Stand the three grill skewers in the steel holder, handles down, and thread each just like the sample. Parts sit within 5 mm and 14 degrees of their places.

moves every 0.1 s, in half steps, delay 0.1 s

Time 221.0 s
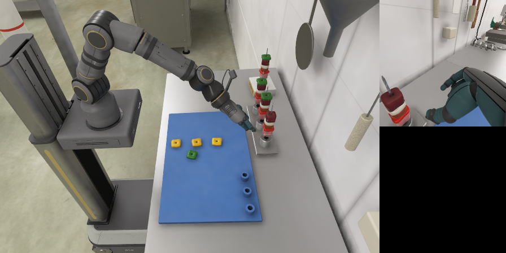C545 R534652403559577523530505405029t513510605i513568605m506536562e429578429

R424534472501454498500e446496444
R423538477501454498500e445504432
R422542481503454497500
R419548487503454497500
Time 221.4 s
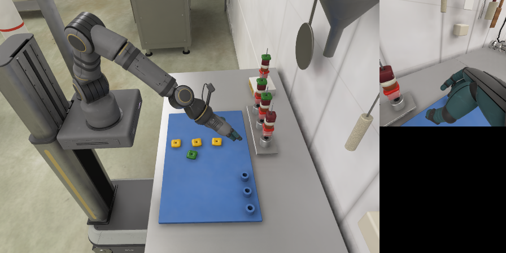C545 R521657398551577538554506416029t513510605i513568605m505536563e420576421

R417554490502456494500
R414554490502456494500
R416556491502454494500
R414558493502454494500
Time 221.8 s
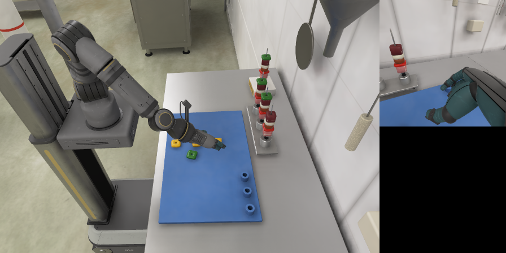C545 R506665396541575551575504434029t513510605i513568605m505536563e415578414

R414558496502454494500
R417556496501456493500
R427548496501462496500
R443540496500470497500
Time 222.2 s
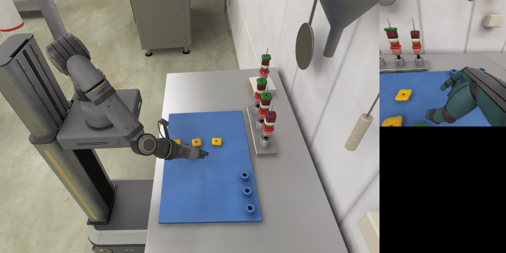C545 R491675396528574562591501457029t513510605i513568605m505536563e412583405

R466524500500482500500
hold
R497502500500498500500
hold
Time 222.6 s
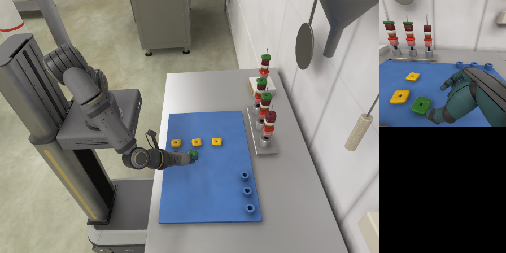C545 R483681395520573565595500470029t513510605i513568605m505536563e411586401

hold
R507510516500498500500
R513522534
R517534545
